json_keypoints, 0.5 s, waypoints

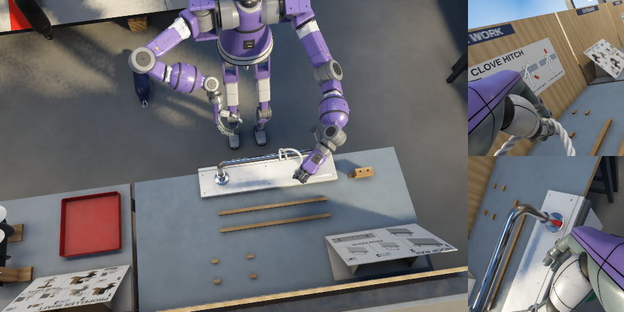R 408 -112 247, 52 78 -34, 40 -58 -71, 60, tips 15 9 125, 21 84 125, 4 84 125, -12 85 122. L 683 104 287, 27 -46 -85, -67 55 -50, 0, tips 14 -45 125, 22 -51 126, 5 -40 122, -12 -47 122. Base. Camera 1114 -164 1689, -37 2 -93, 13 99 -3
{"right": {"points": [345.4, -205.6, 287.9, 392.2, -88.7, 275.3, 424.4, -135.2, 218.5], "thumb": [15.4, 9.0, 124.7], "index": [20.8, 84.2, 125.1], "middle": [4.1, 84.2, 125.3], "ring": [-12.3, 85.1, 121.6]}, "left": {"points": [650.9, 158.6, 388.7, 676.0, 109.3, 281.7, 689.3, 98.2, 291.8], "thumb": [14.4, -45.2, 124.5], "index": [21.8, -50.7, 125.7], "middle": [4.6, -40.1, 121.9], "ring": [-12.4, -47.0, 121.9]}, "base": [0.0, 0.0, 0.000]}

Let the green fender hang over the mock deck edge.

{"right": {"points": [345.4, -205.6, 288.1, 392.1, -88.6, 275.6, 424.5, -135.4, 218.5], "thumb": [15.2, 8.3, 124.5], "index": [20.9, 84.8, 125.2], "middle": [4.2, 84.2, 125.7], "ring": [-12.4, 85.3, 121.3]}, "left": {"points": [650.9, 158.4, 389.0, 665.2, 118.0, 273.9, 700.1, 89.1, 300.4], "thumb": [15.6, -20.2, 124.4], "index": [22.4, -73.7, 126.5], "middle": [2.7, -72.9, 126.3], "ring": [-13.0, -73.5, 121.9]}, "base": [-0.2, 0.1, 0.000]}
